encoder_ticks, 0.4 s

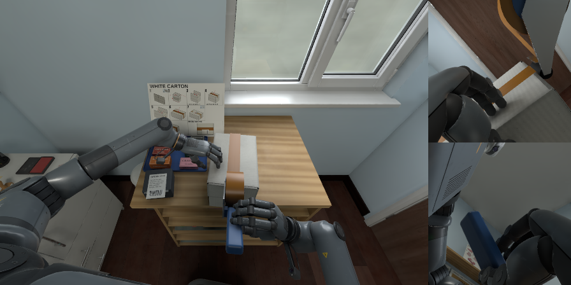R joints -25 13 -8 119 137 -85 -90, 278 -17 332, -4 100 0, 2 0 100, 14, tips 27 29 123, 25 65 125, 6 54 121, -13 57 119. L joints 29 50 -39 95 114 -56 -72, 521 91 196, 2 -42 -91, -4 90 -42, 45, tips 17 -16 124, 26 -78 125, 6 -78 125, -15 -78 121. Torso joints 867. Base. Camera 125 12 770, 66 11 -74, 16 -99 0
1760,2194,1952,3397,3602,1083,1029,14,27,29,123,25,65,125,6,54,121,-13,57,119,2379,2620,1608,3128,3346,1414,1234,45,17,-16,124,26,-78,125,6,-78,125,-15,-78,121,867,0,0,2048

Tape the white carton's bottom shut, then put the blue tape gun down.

1777,2189,1952,3373,3598,1063,1004,0,9,62,108,24,46,119,6,52,120,-13,56,119,2385,2615,1598,3117,3337,1412,1239,42,17,-17,124,26,-78,125,6,-71,124,-16,-78,121,867,0,0,2048
